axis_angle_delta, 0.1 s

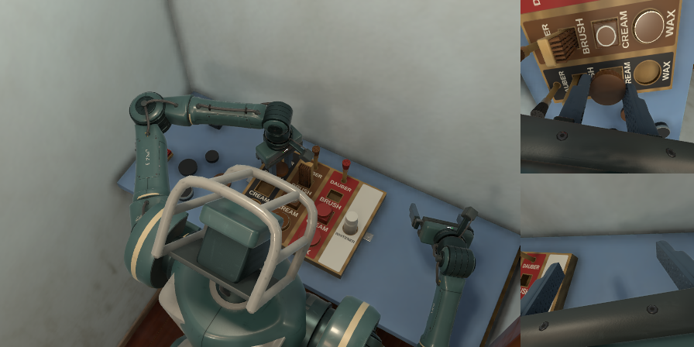R 502 -249 127, 74 40 -55, 35 -92 -19, 110. L 414 145 163, 0 1 -100, -93 36 1, 38. Base. Camera -233 -288 1369, 42 33 -84, 52 -85 -7

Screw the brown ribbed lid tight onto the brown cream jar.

right position: 0.0 0.0 0.0
left position: -0.3 -3.1 -3.2; rotation: -0.10 0.01 0.99 5.3; gripper: 2.8
base: 0.0 0.0 0.0
